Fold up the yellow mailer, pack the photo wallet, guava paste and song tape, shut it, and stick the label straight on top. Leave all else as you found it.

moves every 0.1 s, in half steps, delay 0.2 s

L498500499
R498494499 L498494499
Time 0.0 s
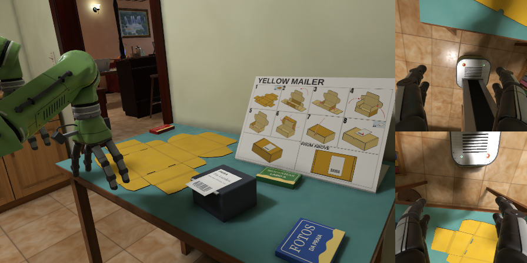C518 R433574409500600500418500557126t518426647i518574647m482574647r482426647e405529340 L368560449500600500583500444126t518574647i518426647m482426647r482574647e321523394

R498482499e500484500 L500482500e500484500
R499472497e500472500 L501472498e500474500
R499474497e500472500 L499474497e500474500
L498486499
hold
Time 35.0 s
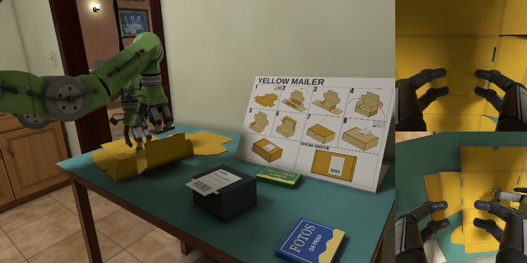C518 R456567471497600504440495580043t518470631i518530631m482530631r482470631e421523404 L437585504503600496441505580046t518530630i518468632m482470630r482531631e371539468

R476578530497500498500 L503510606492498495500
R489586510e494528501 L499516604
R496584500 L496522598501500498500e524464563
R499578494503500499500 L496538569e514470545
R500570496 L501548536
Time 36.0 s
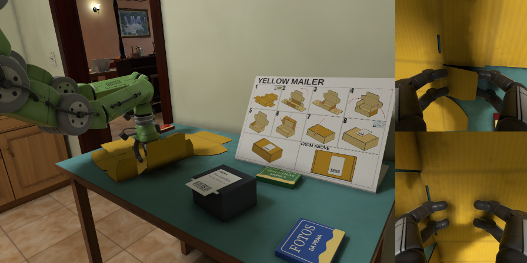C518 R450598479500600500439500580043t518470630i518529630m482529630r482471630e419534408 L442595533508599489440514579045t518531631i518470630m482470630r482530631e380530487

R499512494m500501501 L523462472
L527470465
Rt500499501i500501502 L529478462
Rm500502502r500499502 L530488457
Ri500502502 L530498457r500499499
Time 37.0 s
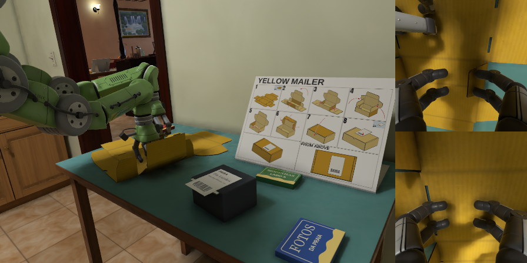C518 R450598479500600501440500580043t518470630i518529630m482529630r482471630e419534408 L456589514508599489440513579044t518530631i518470630m482470630r482530630e387529479

L510532485
L503520492
hold
Ri500503502r500497502 Lt500501500
Rt500498501i500503503m500504502 L498504499r500501501
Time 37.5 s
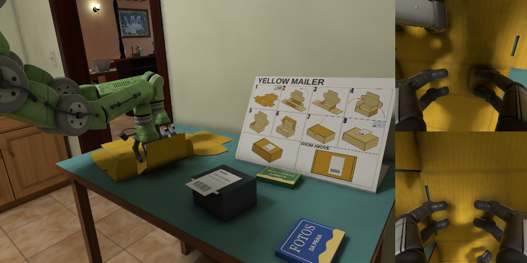C518 R450598479500600501439500580043t518470630i518529630m482529630r482471630e419534408 L459595511508599490440513579043t518529630i518470630m482470630r482530630e388530478

L496490502
Ri500504503 L491472511t500501501
L483458522
Rr500497503 L472456532r500500501
Rm500504502 L469462537
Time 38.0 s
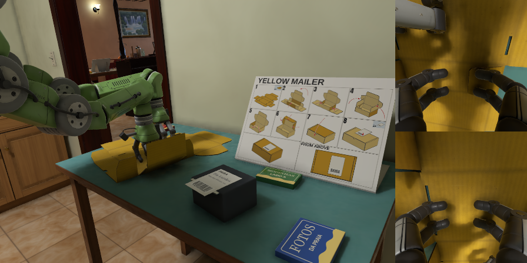C518 R450598479500600501440499580043t518470631i518529630m482529630r482471630e419534408 L457590513508599489440513579045t518531631i518470630m482470630r482530631e387530479

Rr500496503 L469468540t500499500r500499500
Rt500499501m500504502 L472458539
L469450533r500500499
Ri500505503 L452464523
Rt500500501 L428486515
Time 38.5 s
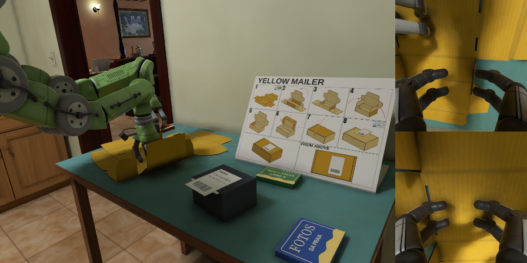C518 R450598479500600501440500580044t518469631i518529631m482530631r482471631e419534408 L447578524509599489440514579044t518530631i518470630m482470630r482530631e383527483

L406502506
Rm500504502r500495502 L395510496
Ri500505502 L392516487
L396522476
Rr500495502 L405530460
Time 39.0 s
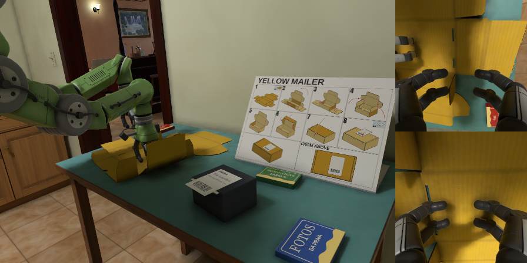C518 R450598479500600501439500580044t518470631i518529631m482530631r482470631e419534408 L421579524509599490440514579044t518530631i518470630m482470630r482530630e367535477

L412536445
Rt499500500i500506502 L418538435
Rr500495502 L426542433
L450554451
L476562468
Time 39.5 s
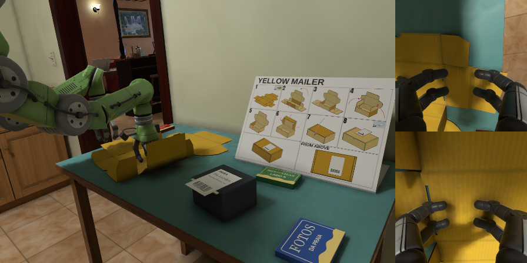C518 R450598479500600501439500580044t518470631i518530631m482530631r482470631e419534408 L399589509509599490440514579044t518530631i518470630m482470630r482530630e348543459

Rr500495502 L502544468
Rm500504501 L522516462
Rt501500500 L523486467
Ri500504502 L517466478
L516460479
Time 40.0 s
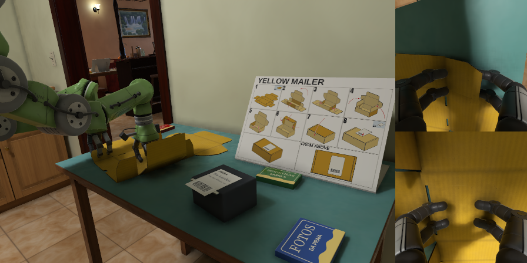C518 R450598479500600501439500580045t518470631i518531630m482531631r482470630e419534408 L400595501508599489440513579044t518530631i518470630m482470630r482530630e343546453

Rt501500500 L517466478
L520472473r500499500
L524476470t500500499
L526482467
L526488464
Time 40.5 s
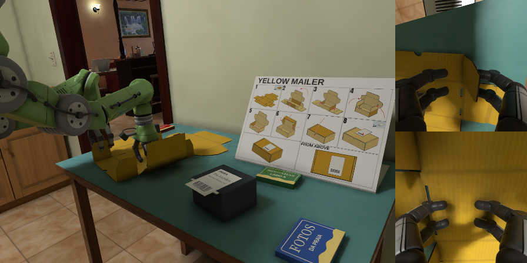C518 R450598479500600501439500580044t519470630i518530630m482531630r482470630e419534408 L405587495508599489440513579044t518530631i518470630m482470630r482530631e344544453

Ri500504503m500503502 L526498464
Rm500502502 L528508464
L527514465
Rt499500501 L523520467
Rt499500500 L520528473t500499500
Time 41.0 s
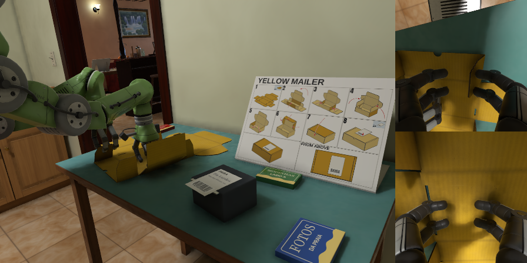C518 R450598479500600501439499580044t519470631i518530631m482530631r482469630e419534408 L413587485508599489440513579044t518530630i518470630m482470630r482530631e345545453

L518532476
L515534481
L510532488
L504520493
hold
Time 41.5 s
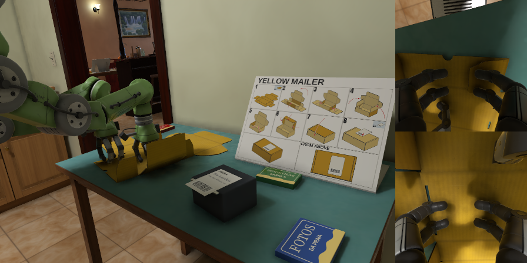C518 R450598479500600501439499580044t518470631i518530631m482530631r482469630e419534408 L417595480508599489440513579044t518530630i518470630m482470630r482530630e345548452

Rm500502501r500496502 L499506497t500500501
L498504499
L496490502r500500502
L489472510t500501501r500501502
Rr500497502 L483458522
Rm500501501 L475458531
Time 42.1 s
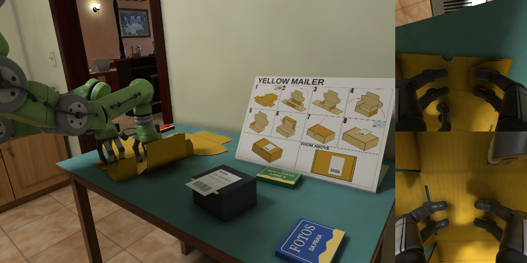C518 R450598479500600501439499580044t518470631i518530631m482530631r482469630e419534408 L416593481508599489440513579044t518530631i518470630m482470630r482530631e345547452

Rr500497503 L471464538
L471472538
L482486524r500500499
L495496508
hold
